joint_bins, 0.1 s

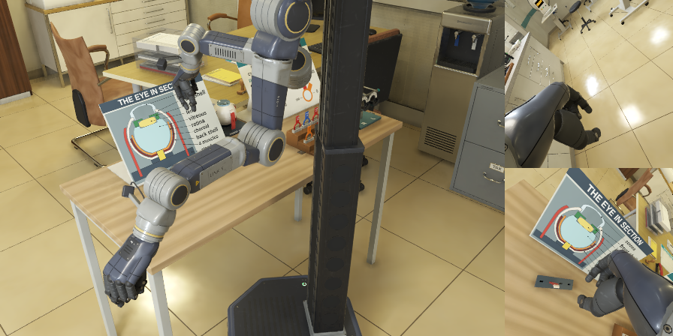R joints -101 48 106 119 -64 -81 32, 320 -164 284, -21 13 -97, 55 -80 -23, 14, tips 15 26 125, 15 67 125, 6 44 74, -10 41 66, -21 39 60. L joints 32 14 16 80 0 -56 -6, 424 520 184, 0 -1 -100, -74 -67 0, 17, tips 15 -24 125, 15 -69 126, 7 -44 74, -10 -40 66, -21 -39 59. Torso joints 832. Base. Camera 215 1212 891, -5 -85 -52, -100 8 -2

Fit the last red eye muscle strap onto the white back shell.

134 129 128 119 121 127 143 39 128 128 128 128 128 128 128 128 128 128 128 128 128 128 128 128 128 128 128 128 128 128 45 128 128 128 128 128 128 128 128 128 128 128 128 128 128 128 128 128 128 128
